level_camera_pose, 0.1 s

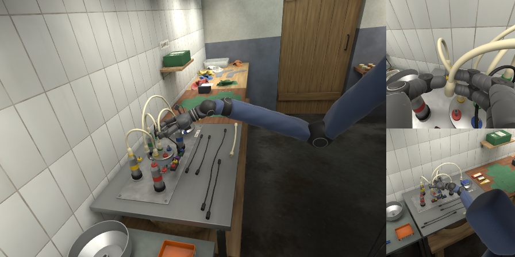R -222 467 865, -93 33 -14, -10 14 99, 10, tips 0 -19 159, 15 11 159, -15 16 160. Base. Camera 701, -5 47 88, 99 12 0
R445617466407533486490514599010t500500500i500500500m500500500 B500500500

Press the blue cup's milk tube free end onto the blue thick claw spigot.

R445623473406533489490506599000t500512494i500493497m500490496
